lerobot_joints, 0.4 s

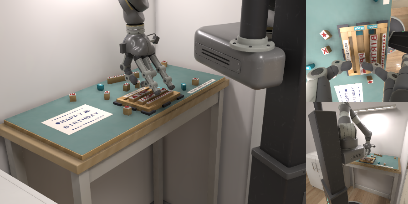R joints -65 53 -47 119 49 49 125, 462 192 932, -5 -2 -100, -95 -30 5, 25, tips 0 -25 158, 30 124 157, 0 23 161, -30 123 159. Torso joints 902. Base. Camera -675 661 1387, 84 -38 -39, -42 -91 -1
{"j1.pos": -65.3, "j2.pos": 53.1, "j3.pos": -47.1, "j4.pos": 118.5, "j5.pos": 49.4, "j6.pos": 49.2, "j7.pos": 125.0, "grip.pos": 16, "thumb_x.pos": 0.0, "thumb_y.pos": -25.3, "thumb_z.pos": 157.9, "index_x.pos": 30.3, "index_y.pos": 124.2, "index_z.pos": 157.3, "middle_x.pos": 0.0, "middle_y.pos": 22.8, "middle_z.pos": 160.7, "ring_x.pos": -30.3, "ring_y.pos": 123.1, "ring_z.pos": 158.5, "t1.pos": 901.5, "forward.pos": 0.0, "left.pos": 0.0, "turn_left.pos": 0.0}

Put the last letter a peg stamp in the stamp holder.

{"j1.pos": -69.2, "j2.pos": 63.3, "j3.pos": -53.5, "j4.pos": 103.3, "j5.pos": 48.3, "j6.pos": 65.6, "j7.pos": 161.8, "grip.pos": 17, "thumb_x.pos": 0.0, "thumb_y.pos": -25.7, "thumb_z.pos": 157.9, "index_x.pos": 30.3, "index_y.pos": 123.4, "index_z.pos": 157.8, "middle_x.pos": 0.0, "middle_y.pos": 23.0, "middle_z.pos": 160.6, "ring_x.pos": -30.3, "ring_y.pos": 126.3, "ring_z.pos": 155.2, "t1.pos": 901.5, "forward.pos": 0.0, "left.pos": 0.0, "turn_left.pos": 0.0}
